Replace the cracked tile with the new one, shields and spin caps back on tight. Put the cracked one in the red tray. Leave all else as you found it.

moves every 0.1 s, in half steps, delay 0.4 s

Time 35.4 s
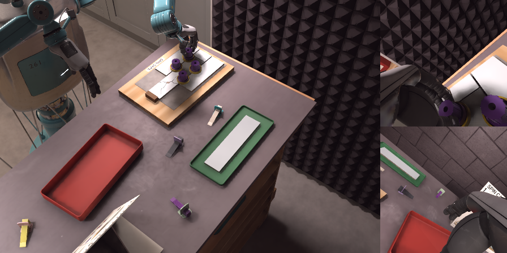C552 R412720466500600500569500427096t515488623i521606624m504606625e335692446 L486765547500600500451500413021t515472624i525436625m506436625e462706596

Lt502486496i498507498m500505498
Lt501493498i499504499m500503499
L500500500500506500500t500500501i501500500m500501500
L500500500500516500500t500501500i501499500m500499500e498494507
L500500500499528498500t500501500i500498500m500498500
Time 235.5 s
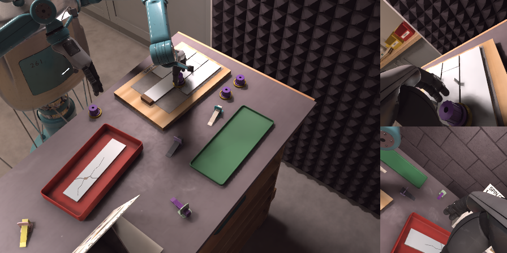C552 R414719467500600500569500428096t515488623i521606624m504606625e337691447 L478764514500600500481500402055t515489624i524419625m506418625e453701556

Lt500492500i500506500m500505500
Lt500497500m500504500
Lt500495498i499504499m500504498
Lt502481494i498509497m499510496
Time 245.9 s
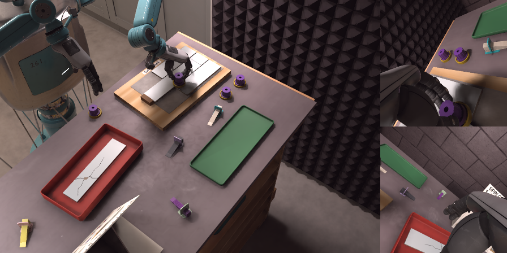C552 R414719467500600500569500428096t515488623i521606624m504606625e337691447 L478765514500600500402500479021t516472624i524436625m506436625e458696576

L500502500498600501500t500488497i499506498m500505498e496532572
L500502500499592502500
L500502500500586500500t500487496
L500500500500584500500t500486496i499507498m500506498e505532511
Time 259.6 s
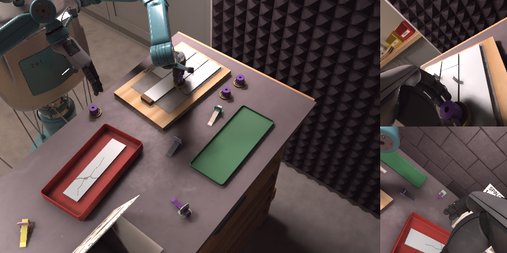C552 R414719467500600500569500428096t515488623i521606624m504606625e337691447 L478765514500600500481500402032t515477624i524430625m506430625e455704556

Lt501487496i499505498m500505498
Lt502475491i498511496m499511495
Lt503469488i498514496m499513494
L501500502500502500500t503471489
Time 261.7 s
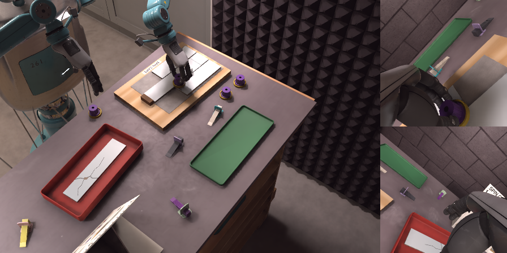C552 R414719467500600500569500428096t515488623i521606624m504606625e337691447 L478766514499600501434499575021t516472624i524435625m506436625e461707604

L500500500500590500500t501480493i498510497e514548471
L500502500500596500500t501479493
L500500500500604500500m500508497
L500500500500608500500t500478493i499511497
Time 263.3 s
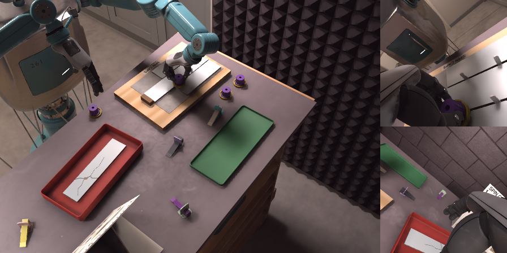C552 R414719467500600500569500428096t515488623i521606624m504606625e337691447 L478766513499600498592500461019t526470623i522434625m505439624e457715556

L503500510503502497500t493483495i500511497m501500500
L503498510t495492498i500505499
Lt501500500i499500500m500499500
Lt500501500i500499500
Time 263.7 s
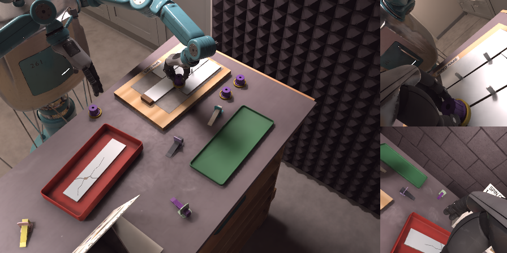C552 R414719467500600500569500428096t515488623i521606624m504606625e337691447 L478766513499600499586500449020t518471624i523433625m506440624e454712551

L505496509i500498500m500498500
L504494505502494499500t501501499i500497500m500498500
L503492503502482499500t501502499i500496500m500497499
L501492504501460498500t499509500i500491500m500488500
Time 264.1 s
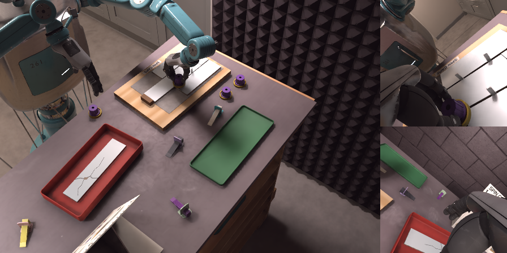C552 R414719467500600500569500428096t515488623i521606624m504606625e337691447 L478766513499600499586500449023t518473625i523433625m506438624e454712551

L501490502501436498500t498513500i501487500m500481500e529502556
L501488502502414499500i501491500m501485501e537506583
L502486501502400499500t498506500i501496500m501493501e535498604
L501482502500394500500e529490621
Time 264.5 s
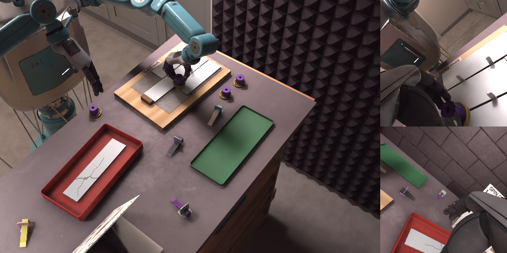C552 R414719467500600500569500428096t515488623i521606624m504606625e337691447 L478765514500600499590500457029t518475624i523429625m506434624e454712552

L499480502498392501500m500501500e521492627
L514484498498410501500m500501500e509494593
L537492491498438501500
L564500483498448501500
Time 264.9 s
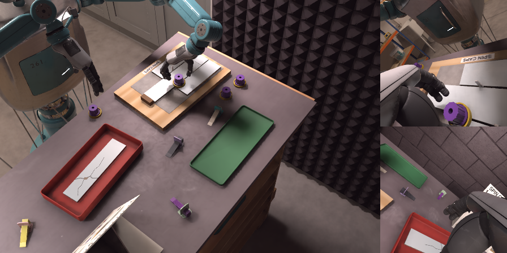C552 R414719467500600500569500428096t515488623i521606624m504606625e337691447 L478762514501600501598499521054t516487624i524419625m506418625e461712568

L586502481498444501500
L601502481500436500500
L606502477500430500500
L607504475499430498500
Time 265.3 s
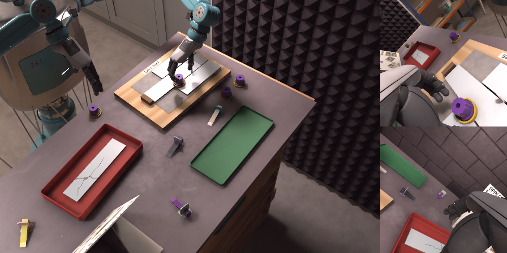C552 R414719467500600500569500428096t515488623i521606624m504606625e337691447 L483760513500600500570500572054t515487624i524419625m507419625e464710586

L605506475499432496500
L580520483499440498500
L549538490499452498500
L524536495499470498500
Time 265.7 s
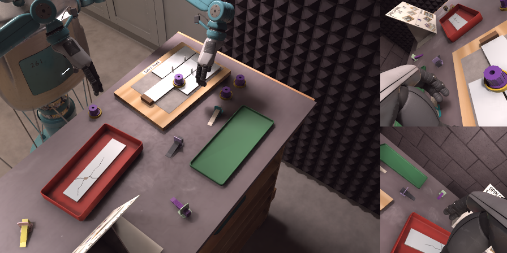C552 R414719467500600500569500428096t515488623i521606624m504606625e337691447 L505760508499600499528501596054t515487624i524419625m507419625e464713580

L508518498
L502504499499496498500
hold
L500500500
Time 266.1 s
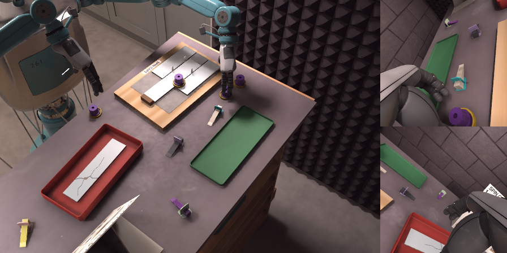C552 R414719467500600500569500428096t515488623i521606624m504606625e337691447 L519765505499600499488501599054t515487624i524419625m507419625e463716572

hold
hold
hold
hold
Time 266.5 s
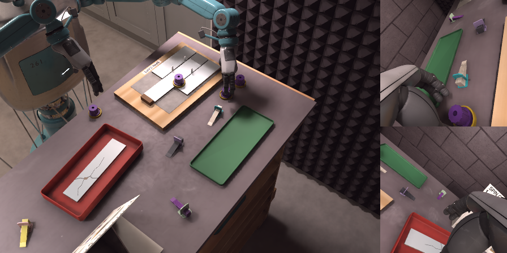C552 R414719467500600500569500428096t515488623i521606624m504606625e337691447 L520766505500600498485502599054t515487624i524419625m507419625e463717574

L500498500
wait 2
L500502500
L502516499
L501532498
L501544498
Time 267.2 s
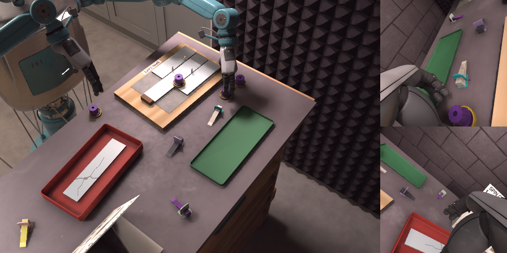C552 R414719467500600500569500428096t515488623i521606624m504606625e337691447 L520766505500600498485502599054t515487624i524419625m507419625e463717574

L502546499
L501538502
L500526500
L500516500
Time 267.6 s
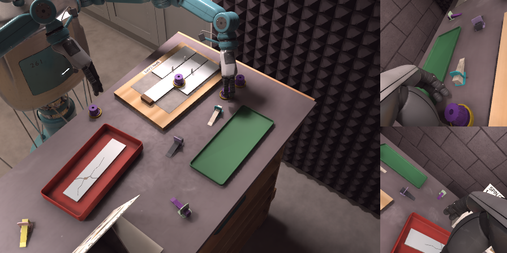C552 R414719467500600500569500428096t515488623i521606624m504606625e337691447 L520772504500600498485502599054t515487624i524419625m507419625e464720573

L500508500
hold
hold
Lt500497500i500503500m500503500
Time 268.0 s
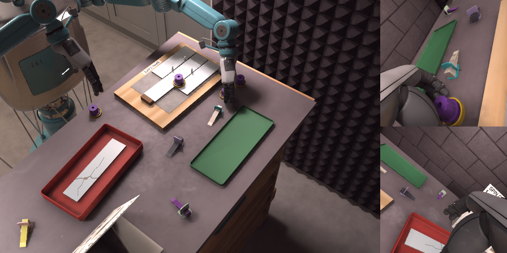C552 R414719467500600500569500428096t515488623i521606624m504606625e337691447 L520778504500600498485502599054t515488624i524419625m507419625e464723573

Lt500495500i500505500m500505500
L500504500i500505500m500505500
Lt500495500i500505500m500505500
Li500505500m500505500
Lt500495500i500505500m500505500
Li500505500m500505500
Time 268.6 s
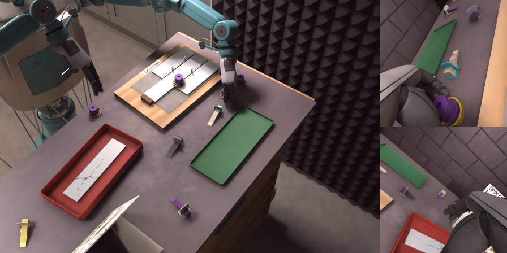C552 R414719467500600500569500428096t515488623i521606624m504606625e337691447 L520778505500600498485502599051t515487624i524421625m506421625e464723573

Lt500499500i500505500m500505500
Lt500496500i500501500m500501500
Lt501490499i499502499m500502499
Lt501485498i499504499m500504498
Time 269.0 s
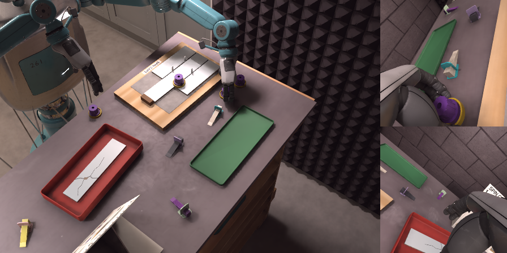C552 R414719467500600500569500428096t515488623i521606624m504606625e337691447 L520778505500600499485501599043t515485624i524427625m506427625e464723573

Lt501484498i499505499
L500500500i499507499m500506498
L500484500t501485498
L500464500500498500500
L500450500499486498500
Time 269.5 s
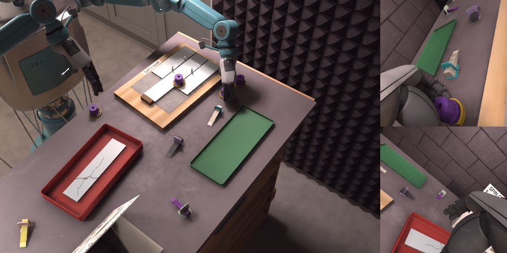C552 R414719467500600500569500428096t515488623i521606624m504606625e337691447 L520778505500600498485502599040t515484624i524429625m507429625e464723573

L500448500500468500500
L500452500500444500500e495434541
L500458500500426500500e488418531
L493464504500422500500
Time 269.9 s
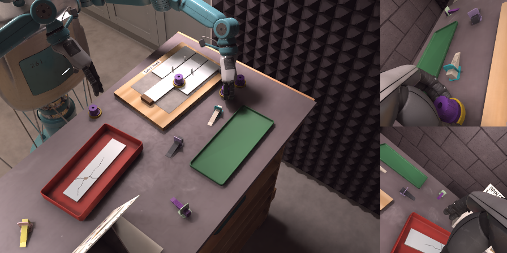C552 R414719467500600500569500428096t515488623i521606624m504606625e337691447 L520774504500600498484502599039t515483624i524429626m507429625e464721574

L484472509500424500500e476426505
L479480514500424500500e482448501
L474486518500420500500e487470500
L471490521500414500500e494490495
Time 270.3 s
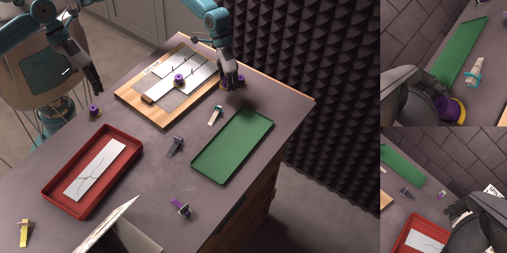C552 R414719467500600500569500428096t515488623i521606624m504606625e337691447 L520763505501600499443501582039t515483624i524429626m507429625e462703581

L467494524499408498500e503510482
L464498525499402498500e506524471
L460502528500398500500e505528459
L460500528501398502500
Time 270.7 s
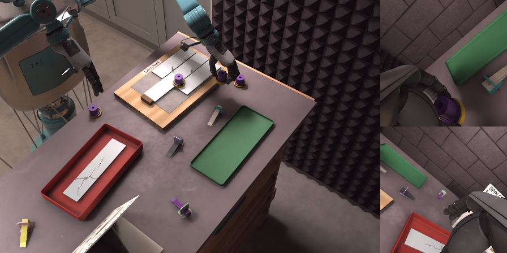C552 R414719467500600500569500428096t515488623i521606624m504606625e337691447 L516760508501600500411501545039t515483624i524429626m507429625e459696582

L458500529501398502500
L456502528502396501500
Re500502500 L456504528503396503500e483510436
L456504528501398504500e484510444
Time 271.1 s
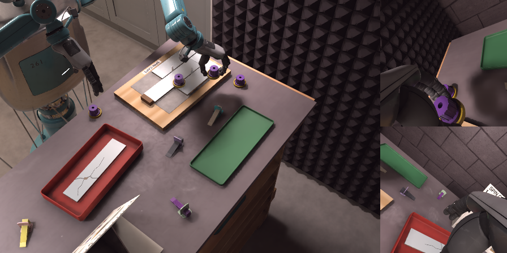C552 R414719467500600500569500428096t515488623i521606624m504606625e337691447 L507759514502600499405502468039t515483624i524429626m507429625e459700574

L458502527501400502500e490518459
L460506526501402502500e490514467
L465514523501420504500e492506479
L473520516499450504500e501506496
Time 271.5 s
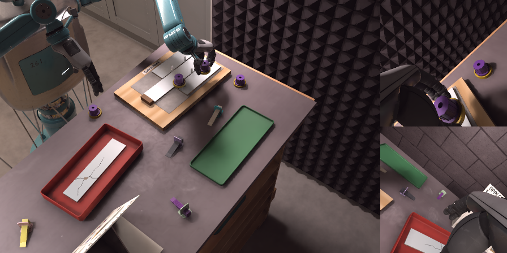C552 R414719467500600500569500428096t515488623i521606624m504606625e337691447 L500759520502600501445502417039t515483624i524429626m507429625e457702564

L484520509499474502500e504506507
L491508505
L497502503501498502500
hold
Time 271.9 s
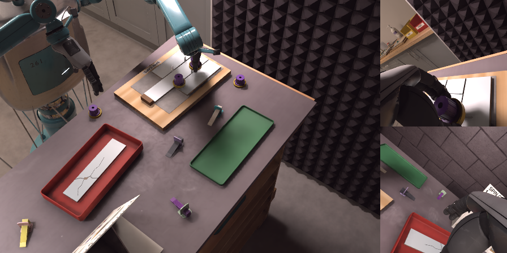C552 R414719467500600500569500428096t515488623i521606624m504606625e337691447 L492760525501600502510502400039t515483624i524429626m507429625e455703558

hold
L496502501
L495504504
L497504503t500486498
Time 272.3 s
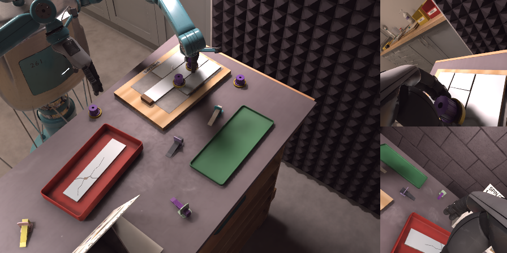C552 R414719467500600500569500428096t515488623i521606624m504606625e337691447 L490762527500600501521501402039t515483624i524429626m507429625e456704559

L500506500
L500510500
L500514500
L500516500
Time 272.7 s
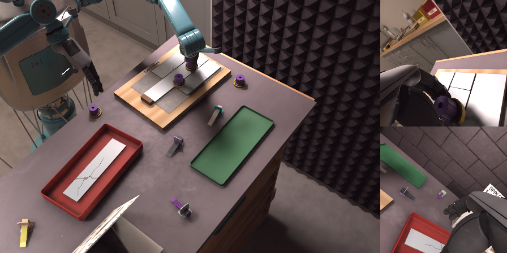C552 R414719467500600500569500428096t515488623i521606624m504606625e337691447 L489763527499600502521502402039t515483624i524429626m507429625e456704559

L500520500
L500520500
L500520500
L500516500
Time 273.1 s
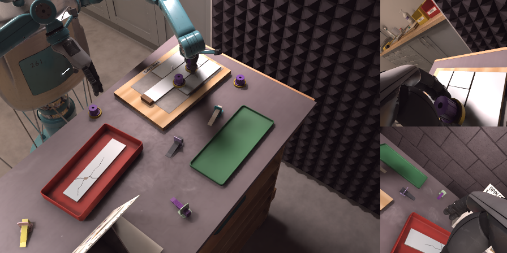C552 R414719467500600500569500428096t515488623i521606624m504606625e337691447 L489765527499600502521502402039t515483624i524429626m507429625e456705560

L500510500
L500506500
hold
hold
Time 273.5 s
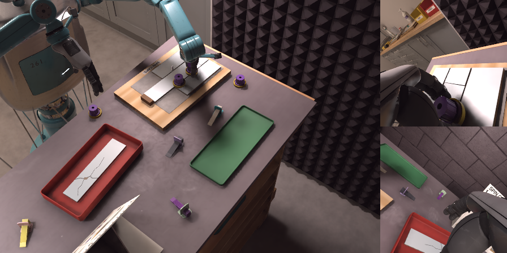C552 R414719467500600500569500428096t515488623i521606624m504606625e337691447 L489770527499600502521502402039t515483624i524429626m507429625e457707559

L500500500t500493499i500504499m500503499
Lt499500500i500501500m500501500
L500496500t500501500i500499500m500499500
L500492500t500501500i500498500m500498500
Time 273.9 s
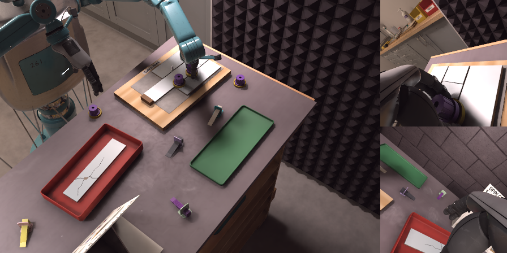C552 R414719467500600500569500428096t515488623i521606624m504606625e337691447 L489770527500600501521502402039t515483624i524429626m507429625e457707559

L500484500t500501500i500497500m500497500
L501478498498500499500t500502500i500497500m500497500
L501474498t501504500i500493500m500494500
L502474499t501501500
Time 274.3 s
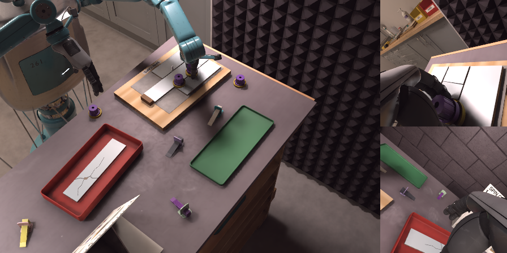C552 R414719467500600500569500428096t515488623i521606624m504606625e337691447 L489770527499600502521502402043t514485624i524428626m507428625e457707559

L502484499t501499500i500496500m500496500
Li500499500
hold
hold
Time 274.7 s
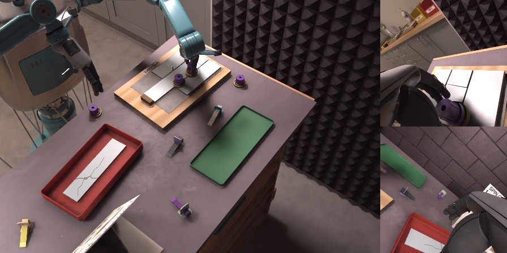C552 R414719467500600500569500428096t515488623i521606624m504606625e337691447 L489765527500600500521500402050t515488624i524422626m507423625e457705560

Lt500494500i500506500m500506500
Lt500488500i500512500m500511500
Lt500488500i500513500m500512500
Lt500489500i500506500m500511500
Lt500497500i500506500m500505500
Lm500503500
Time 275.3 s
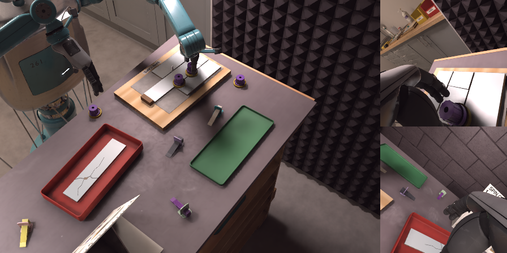C552 R414719467500600500569500428096t515488623i521606624m504606625e337691447 L489764527500600500521500402049t515485624i524421626m507422625e456705560

Lt501490497i499507498m499505498
Lt502479493i498510496m499510495
L500500500498516501500t501483494i499508497m499507496
L500500500498544501500t501484496i499508498m500508498
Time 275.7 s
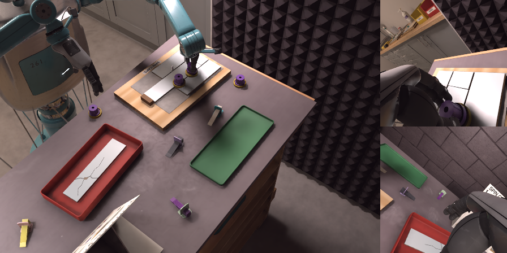C552 R414719467500600500569500428096t515488623i521606624m504606625e337691447 L489764527500600500521500402025t515474625i524433626m507434626e456705560

L500498500500572500500t501484496i499509498m500508498e499466534
L500498500500592500500t501482495i498510497m500509497
L502500499500604500500t501481494e502460562
L500500500500608500500t501482494
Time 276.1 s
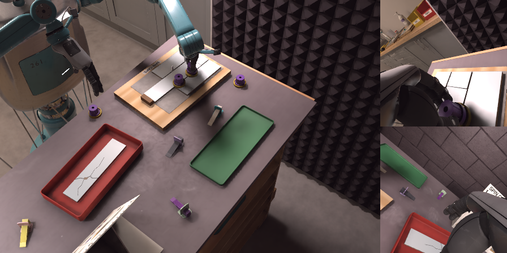C552 R414719467500600500569500428096t515488623i521606624m504606625e337691447 L490764527500600500512500401021t516472623i524436625m506436624e457704561

L500500500498608501500t501483495i499509498m500508497e518504591
L500500500498606501500t500484496i499508498m500507497e524530603
L502500499498606501500t500486496i499508498e519542607
L502500499500606500500t500487497i499507498m500506498
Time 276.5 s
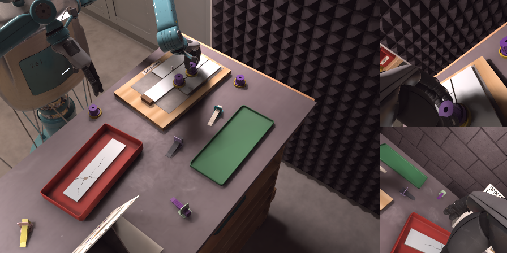C552 R414719467500600500569500428096t515488623i521606624m504606625e337691447 L490764527500600500445500416021t516472624i523436625m506436625e457697570

L500500500500606500500t500488497i499506498m500505498
L500500500500608500500t500489497i499505498
L501500502501606502500m500504498
L501500502501602502500t500490498i499505499e486534567
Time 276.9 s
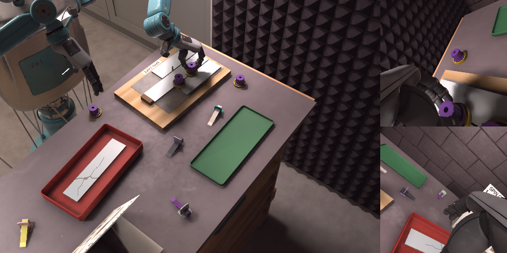C552 R414719467500600500569500428096t515488623i521606624m504606625e337691447 L489764527500600500402500481021t515472624i524436625m506437625e461700591

L500500500500598500500t500488497i499506499m500506498
L500500500498592501500t500486496i499508498
L500500500499588502500i499507498
L500500500501586502500t499488497
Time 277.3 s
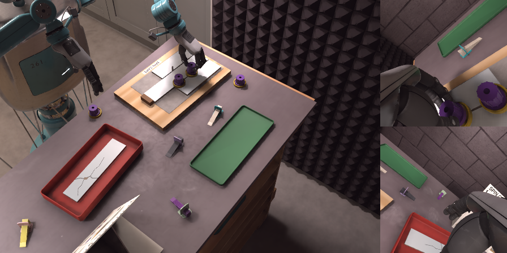C552 R414719467500600500569500428096t515488623i521606624m504606625e337691447 L489764527500600501417499556022t516472624i524436625m506436625e460709611

Re500500500 L500500500500586500500e513522473
L500500500500590500500t499489497i499506498m500506498
L501500502500600500500t499489497m500505498
L500500500500606500500t499490497
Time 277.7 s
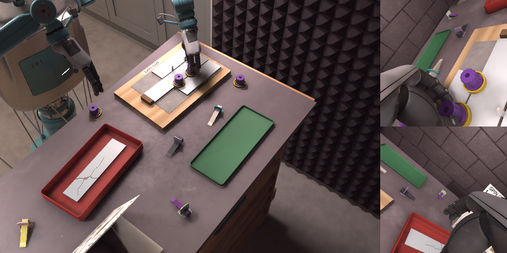C552 R414719467500600500569500428096t515488623i521606624m504606625e337691447 L489764527499600500478500597021t516472624i524436626m507436625e459715617

L500500500500608500500
L500500500500610500500t499489497
L500500500502610499500t499488497i499507498m499507498
L500500500502598499500t499487496i499508498m499507497e493494377
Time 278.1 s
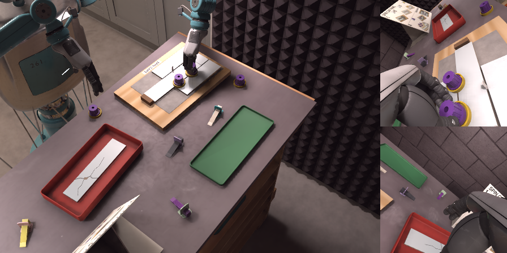C552 R414719467500600500569500428096t515488623i521606624m504606625e337691447 L490764527500600500538500593021t515472624i524435625m507436625e462718609

L500498500502570499500
L500498500501546498500i499507498
L500498500503536497500
L500500500504534499500e485488455
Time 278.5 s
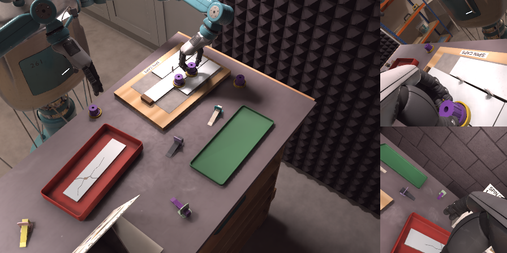C552 R414719467500600500569500428096t515488623i521606624m504606625e337691447 L490764527499600499593501538021t515472624i524436625m506436625e465719585

L498500499502534499500t499488497e485474455
L500498500501532498500t500486496i499507498e481466458
L500498500501520498500t500484496i499508498m500507498
hold
